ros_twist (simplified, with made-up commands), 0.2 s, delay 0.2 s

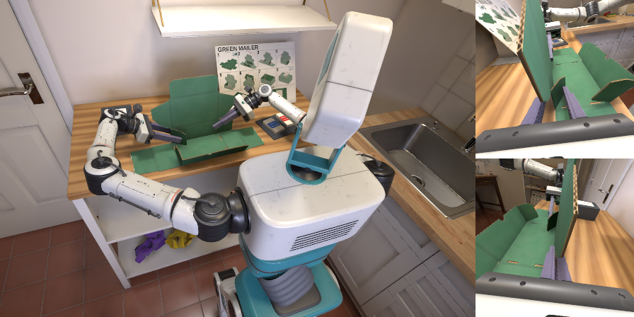R 591 81 50, -9 88 -47, 99 10 0, 2. L 568 253 41, 8 -86 -50, -100 -10 0, 43. Base. Camera -276 339 767, 65 -29 -71, -32 -94 9

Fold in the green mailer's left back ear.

right_twist: {linear: {x: 0.000, y: 0.000, z: 0.000}, angular: {x: 0.00, y: 0.00, z: 0.00}}
right_gripper: {position: 0.000}
left_twist: {linear: {x: 0.004, y: -0.001, z: -0.004}, angular: {x: -0.01, y: -0.01, z: -0.01}}
left_gripper: {position: 0.011}
cmd_vel: {linear: {x: 0.000, y: 0.000}, angular: {z: 0.00}}
